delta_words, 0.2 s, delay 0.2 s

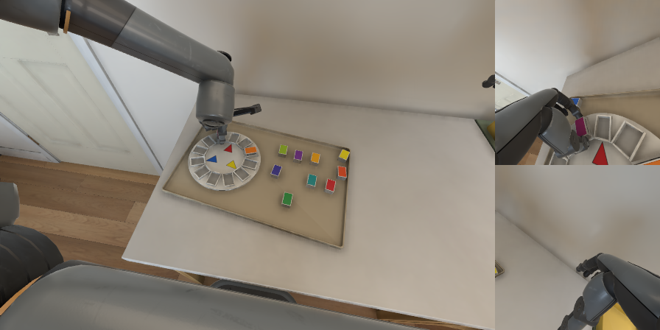R 490 250 320, 0 100 0, 17 0 99, 96, tips 17 -13 122, 29 106 123, 6 107 125, -18 107 121. L -85 463 438, 0 100 1, 37 1 -93, 17, tips 17 -23 124, 25 -68 125, 6 -44 67, -13 -42 59. Camera 1276, 0 82 57, 100 0 0

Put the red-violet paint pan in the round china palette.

R right 0 L down 2 open 2t500502500i500499500m500500500r500500500
